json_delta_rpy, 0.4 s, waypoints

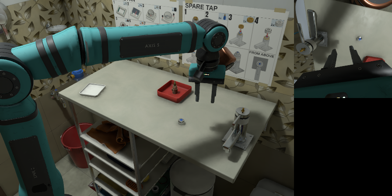R 446 -445 142, 0 0 -100, -7 100 0, 40. Camera -261 -525 629, 76 32 -56, 34 -94 -7

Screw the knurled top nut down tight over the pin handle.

{"arm": {"position": {"x": 10.6, "y": 80.3, "z": -57.2}, "rotation": {"roll": 0.0, "pitch": -0.2, "yaw": 17.8}}}
